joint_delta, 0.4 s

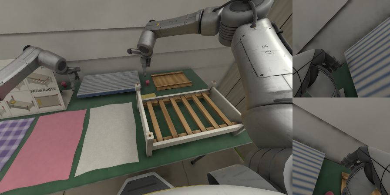R joints 104 47 -103 77 -101 60 -105, 751 -135 128, -1 2 -100, 96 -27 -1, 104, tips 9 -10 133, 25 113 135, 7 113 135, -11 113 132. L joints 61 55 -43 76 -131 74 -148, 770 331 72, 0 14 -99, -99 -11 -1, 104, tips 9 10 133, 25 -112 135, 6 -113 135, -11 -113 131. Torso joints 568. Base. Head -12 46. Camera 135 -16 507, 68 -14 -72, -21 -98 0

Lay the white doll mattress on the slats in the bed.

R457478507476483433448500t500500500i500499500m500500500r500500500 L491495495493493484503500 B500500500 E500500
